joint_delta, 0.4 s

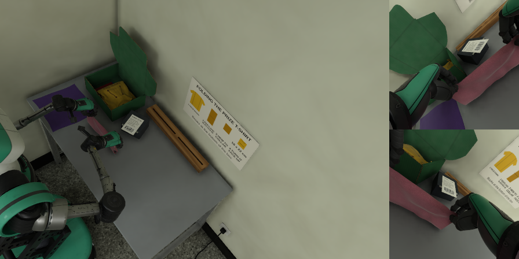R joints 68 27 -90 104 17 -75 84, 506 8 100, 19 2 -98, 98 6 19, 0, tips 17 46 121, 24 57 125, 3 53 124, -13 50 122, -28 52 109. L joints 7 20 -7 119 13 -71 10, 500 208 117, 18 -1 -98, -98 11 -18, 0, tips 16 -48 121, 21 -59 126, 4 -56 124, -13 -53 122, -27 -54 109. Torso joints 312. Base. Camera 78 -694 1534, 48 30 -82, 74 -64 19

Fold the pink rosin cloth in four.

R447510431556327463601500t502523487i496482492m501493496r500500500l500500500 L321502524568449679510500t503478488i499520492m500506498r500499500l500500500 B500500500
